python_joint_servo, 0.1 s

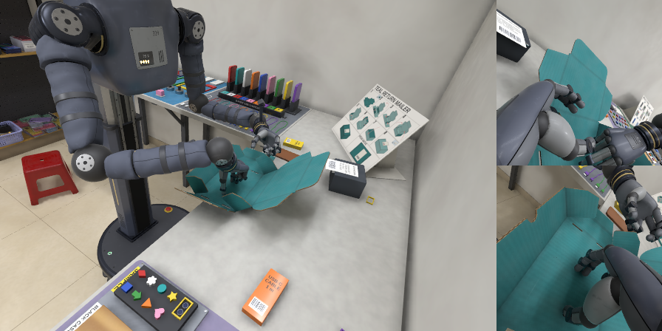R joints 33 19 -45 89 65 -78 -54, 463 -14 867, 1 1 -100, -10 99 1, 57, tips 15 12 124, 24 83 125, 6 84 125, -10 41 65, -21 39 59. L joints -5 13 4 98 96 -50 4, 494 130 962, 10 -99 -8, -100 -9 -3, 48, tips 15 -15 124, 24 -78 125, 6 -78 125, -10 -40 66, -21 -39 59. Torso joints 777. Base. Camera 818 -591 1414, -38 74 -56, 85 52 12
right.servo_j([0.572, 0.323, -0.777, 1.557, 1.142, -1.361, -0.946])
right.gripper.move(0.057)
right.move_thumb(0.015, 0.012, 0.124)
right.move_index(0.024, 0.083, 0.125)
right.move_middle(0.006, 0.084, 0.125)
right.move_ring(-0.010, 0.041, 0.065)
right.move_little(-0.021, 0.039, 0.059)
left.servo_j([-0.082, 0.220, 0.072, 1.716, 1.672, -0.873, 0.069])
left.gripper.move(0.048)
left.move_thumb(0.015, -0.015, 0.124)
left.move_index(0.024, -0.078, 0.125)
left.move_middle(0.006, -0.078, 0.125)
left.move_ring(-0.010, -0.040, 0.066)
left.move_little(-0.021, -0.039, 0.059)
torso.move(0.777)
base.move(0.000, 0.000, 0.000)

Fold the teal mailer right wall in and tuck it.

right.servo_j([0.563, 0.323, -0.782, 1.533, 1.136, -1.348, -0.964])
right.gripper.move(0.058)
right.move_thumb(0.015, 0.010, 0.124)
right.move_index(0.024, 0.084, 0.126)
left.servo_j([-0.067, 0.209, 0.073, 1.663, 1.690, -0.886, 0.019])
left.move_index(0.023, -0.078, 0.125)
left.move_little(-0.022, -0.039, 0.060)
